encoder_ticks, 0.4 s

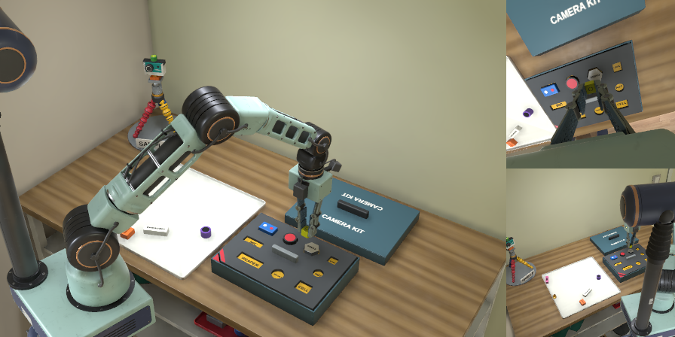R joints 21 44 19 86 -16 52 -8, 586 -81 140, 0 1 -100, 18 -98 -1, 21. Torso joints 397. Base. Camera -359 -1008 1307, 51 62 -59, 77 -64 -1
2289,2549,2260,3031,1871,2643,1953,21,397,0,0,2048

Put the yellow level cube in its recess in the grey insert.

2344,2628,2255,2920,1857,2673,1836,11,397,0,0,2048
